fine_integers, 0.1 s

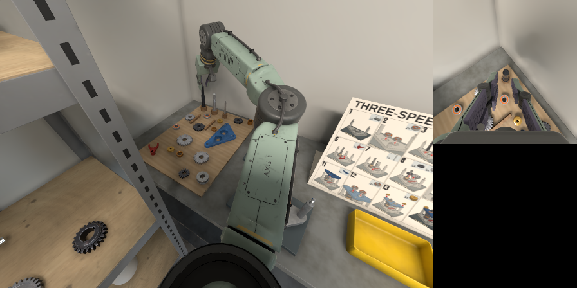R 975 104 176, 48 22 -85, 40 -91 -1, 25. Base. Head 3 44. Camera 238 5 492, 72 4 -69, 5 -100 0
97461,10408,17554,-28496,-5976,-8037,2514,0,0,0,535,7663

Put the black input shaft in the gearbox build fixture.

98159,10445,16854,-28538,-5881,-8249,2515,-13,-11,-1,538,7664
